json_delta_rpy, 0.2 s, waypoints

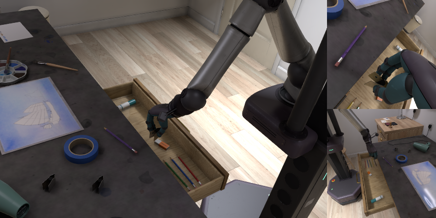R 251 449 807, 0 0 -100, 97 24 0, 13, tips 15 33 124, 24 61 125, 7 60 125, -10 43 56, -22 42 51. Camera -483 997 1628, 62 -48 -62, -54 -84 11

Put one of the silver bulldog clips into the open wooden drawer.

{"arm": {"position": {"x": 18.6, "y": -20.9, "z": -54.7}, "rotation": {"roll": -0.1, "pitch": -0.2, "yaw": -1.0}, "grip": 0.00, "thumb": {"thumb_x": 0.9, "thumb_y": 7.1, "thumb_z": -2.0}, "index": {"index_x": -0.6, "index_y": -3.9, "index_z": -1.2}, "middle": {"middle_x": -0.7, "middle_y": -4.1, "middle_z": -1.7}, "ring": {"ring_x": -0.1, "ring_y": -0.1, "ring_z": -0.1}, "little": {"little_x": 0.6, "little_y": -0.8, "little_z": 0.7}}}
